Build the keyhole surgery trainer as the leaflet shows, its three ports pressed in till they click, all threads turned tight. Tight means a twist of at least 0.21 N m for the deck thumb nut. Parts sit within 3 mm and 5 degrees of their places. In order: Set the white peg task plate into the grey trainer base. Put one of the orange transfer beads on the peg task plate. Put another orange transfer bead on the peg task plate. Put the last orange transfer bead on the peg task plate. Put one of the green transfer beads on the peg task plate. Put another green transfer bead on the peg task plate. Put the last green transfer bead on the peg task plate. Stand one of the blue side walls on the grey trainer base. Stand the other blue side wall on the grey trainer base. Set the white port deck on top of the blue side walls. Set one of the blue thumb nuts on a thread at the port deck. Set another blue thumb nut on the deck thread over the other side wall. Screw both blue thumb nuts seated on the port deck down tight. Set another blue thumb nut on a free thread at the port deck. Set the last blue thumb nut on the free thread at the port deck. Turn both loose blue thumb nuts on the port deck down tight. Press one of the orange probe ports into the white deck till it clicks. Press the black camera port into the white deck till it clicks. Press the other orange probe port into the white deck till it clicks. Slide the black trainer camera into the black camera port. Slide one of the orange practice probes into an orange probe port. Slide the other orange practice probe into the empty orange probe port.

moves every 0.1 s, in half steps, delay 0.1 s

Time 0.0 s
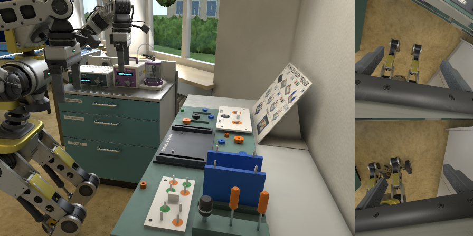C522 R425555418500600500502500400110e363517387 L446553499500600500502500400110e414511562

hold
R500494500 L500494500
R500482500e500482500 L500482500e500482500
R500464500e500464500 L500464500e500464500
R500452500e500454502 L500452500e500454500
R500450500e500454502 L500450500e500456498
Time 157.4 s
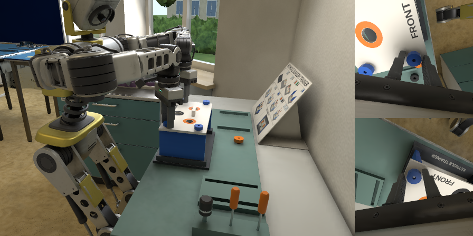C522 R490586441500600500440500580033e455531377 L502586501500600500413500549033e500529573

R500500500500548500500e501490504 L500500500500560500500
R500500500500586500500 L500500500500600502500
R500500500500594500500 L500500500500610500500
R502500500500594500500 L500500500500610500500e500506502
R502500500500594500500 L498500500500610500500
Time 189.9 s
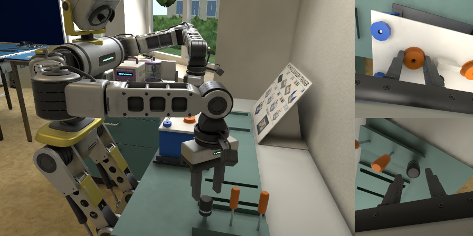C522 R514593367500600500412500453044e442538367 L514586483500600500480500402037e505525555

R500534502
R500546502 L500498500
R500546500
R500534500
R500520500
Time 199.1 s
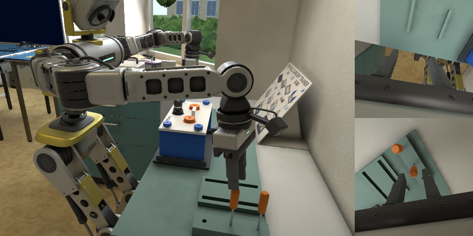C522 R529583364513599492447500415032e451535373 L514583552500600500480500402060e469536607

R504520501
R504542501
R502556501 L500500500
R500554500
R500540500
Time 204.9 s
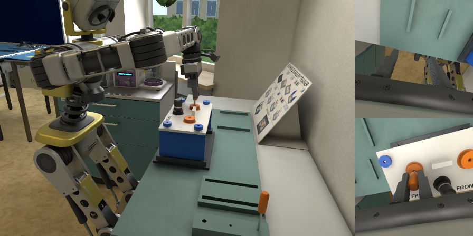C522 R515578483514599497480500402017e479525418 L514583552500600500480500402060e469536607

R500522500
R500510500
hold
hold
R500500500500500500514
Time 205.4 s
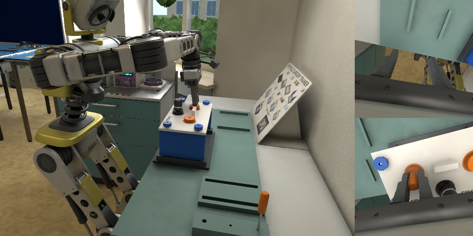C522 R515581483514599497480500402017e479527418 L514583552500600500480500402060e469536607

hold
hold
hold
R500494500
R500474500
R500448500
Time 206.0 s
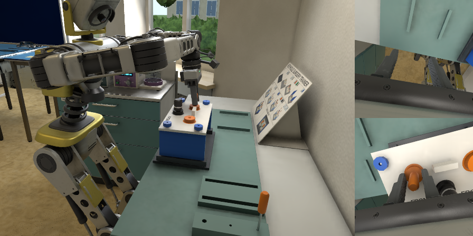C522 R515580483514599497480500402031e479527418 L514583552500600500480500402060e469536607

R501418496
R503402485500502498500
R511416458499504496500
R518444428499506496500
R523480406499508494500
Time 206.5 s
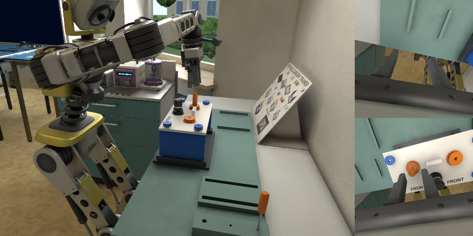C522 R517559477516599496478500402031e475517413 L514583552500600500480500402060e469536607

R527506395498508492500e472504422
R528522391496508493500
R528526391496510493500
R528528391498510492500
R528526391498508492500
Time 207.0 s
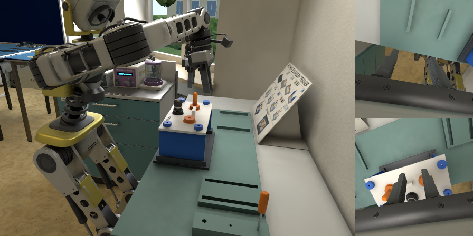C522 R524562448522597493470500405031e467520394 L514583552500600500480500402060e469536607

R526526389497508495500
R526526391497510495500
R526526391496510493500
R528524391496510491500
R528524391496508493500
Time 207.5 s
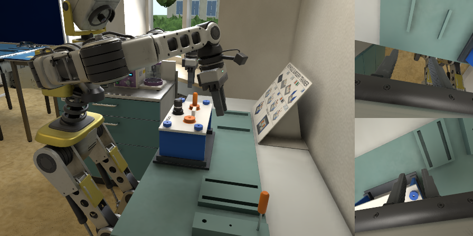C522 R531569419528595489462500407031e458527381 L514583552500600500480500402060e469536607

R528526391496508493500
R526526391496510493500
R526526391496510493500
R528524391496508493500e484512485
R526524391496508493500e489508490
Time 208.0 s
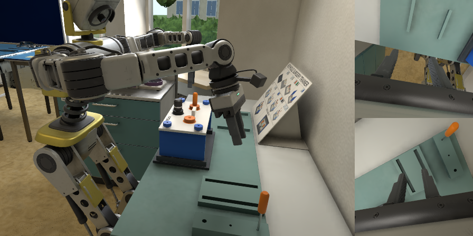C522 R538575392532593484455500410031e453531375 L514583552500600500480500402060e469536607

R526524391496510493500
R527524395496510493500
R523520413497508495500
R516514437497504495500
R509506469497502497500
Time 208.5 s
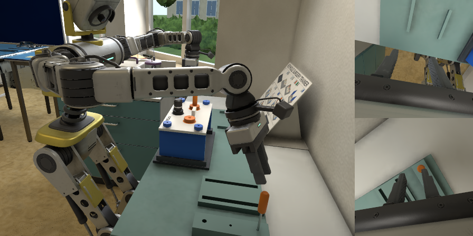C522 R545582362536591478448500414031e453535375 L514583552500600500480500402060e469536607

R504502489
hold
hold
R501520504
R501542504
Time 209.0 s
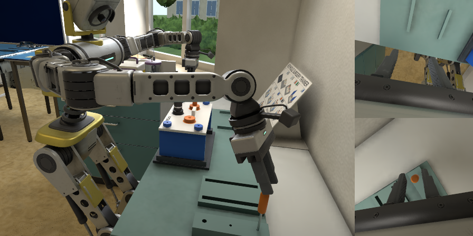C522 R546582360537590477448500415031e453536375 L514583552500600500480500402060e469536607

R500556502
R500554500
R500540500
R500524500
hold
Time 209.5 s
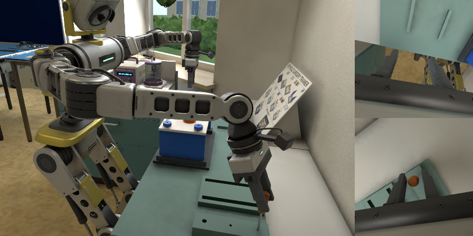C522 R546595360537590477448500415031e453541375 L514583552500600500480500402060e469536607

R500502500
R500500500500500500470
hold
R500500500
hold
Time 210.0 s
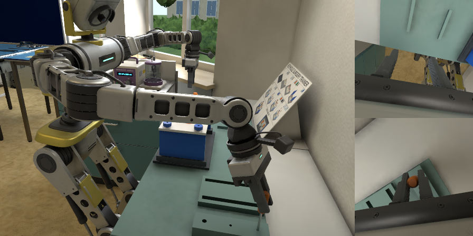C522 R546596360537590477448500415017e453541375 L514583552500600500480500402060e469536607

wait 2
R500478500
R500454500
R499424502
R494408510
R486410536500496500500
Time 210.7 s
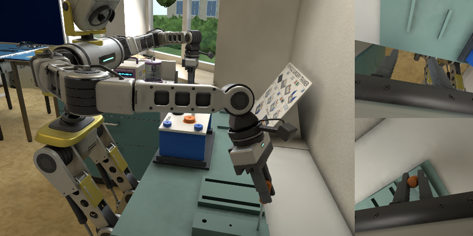C522 R546587360537590477448500415017e453538375 L514583552500600500480500402060e469536607

R477426561500492500500
R470448581500490500500
R466464590500490500500
R463472595500490502500
R463474597502490501500
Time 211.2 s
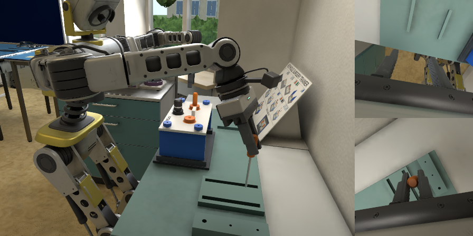C522 R539569377539590479453500412017e448530372 L514583552500600500480500402060e469536607

R464474599502490501500
R463476597500490500500
R463474597500490500500e504474509
R463474597500490502500
R463474597500488502500
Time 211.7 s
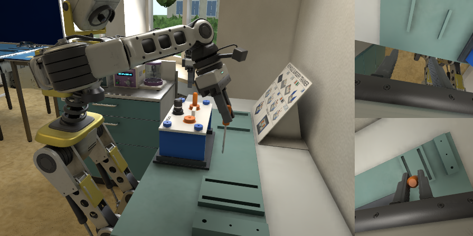C522 R528561405541590483462500407017e448523374 L514583552500600500480500402060e469536607

R463474597500488500500
R463474595502490500500
R463474595502490500500
R463474595500490502500
R463474595500488502500
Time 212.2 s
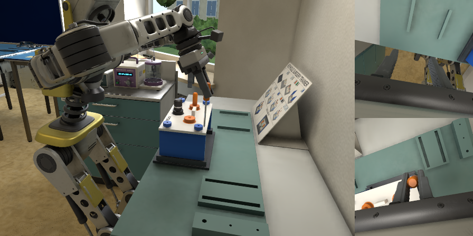C522 R519555429542590487471500404017e453519379 L514583552500600500480500402060e469536607

R466484592500490500500
R468498583500492500500
R479518558500494500500
R487530532502496500500e511502512
R494524512
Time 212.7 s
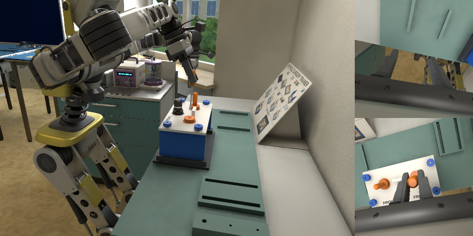C522 R510554452543590490479499402017e461514390 L514583552500600500480500402060e469536607

R499508502
hold
hold
R501508498
R503514497
